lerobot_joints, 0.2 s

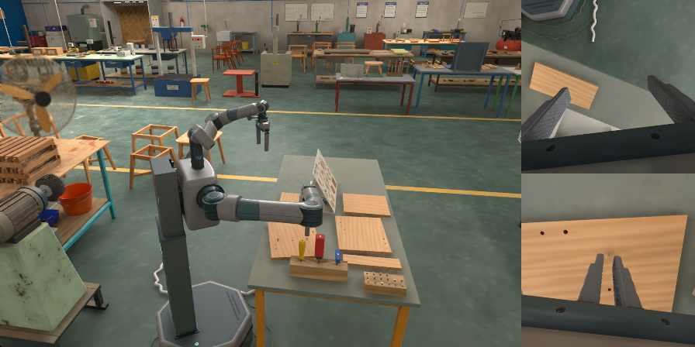R joints 94 39 -104 108 -91 78 -82, 581 -192 68, 0 0 -100, -50 -87 0, 16. L joints 120 59 -96 95 -72 108 -142, 561 417 358, 0 0 -100, 0 100 0, 128. Torso joints 624. Base. Camera -230 -1623 1220, 32 84 -44, 93 -36 -1
{"right_j1.pos": 94.4, "right_j2.pos": 39.3, "right_j3.pos": -104.1, "right_j4.pos": 107.7, "right_j5.pos": -90.5, "right_j6.pos": 77.9, "right_j7.pos": -82.0, "right_grip.pos": 12, "left_j1.pos": 120.5, "left_j2.pos": 58.5, "left_j3.pos": -96.0, "left_j4.pos": 94.7, "left_j5.pos": -72.2, "left_j6.pos": 108.4, "left_j7.pos": -141.7, "left_grip.pos": 100, "t1.pos": 623.6, "forward.pos": 0.0, "left.pos": 0.0, "turn_left.pos": 0.0}

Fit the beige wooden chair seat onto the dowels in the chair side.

{"right_j1.pos": 98.2, "right_j2.pos": 39.7, "right_j3.pos": -101.7, "right_j4.pos": 108.1, "right_j5.pos": -86.2, "right_j6.pos": 81.8, "right_j7.pos": -82.5, "right_grip.pos": 12, "left_j1.pos": 120.5, "left_j2.pos": 58.5, "left_j3.pos": -96.0, "left_j4.pos": 94.7, "left_j5.pos": -72.2, "left_j6.pos": 108.4, "left_j7.pos": -141.7, "left_grip.pos": 100, "t1.pos": 623.6, "forward.pos": 0.1, "left.pos": 0.1, "turn_left.pos": 0.0}
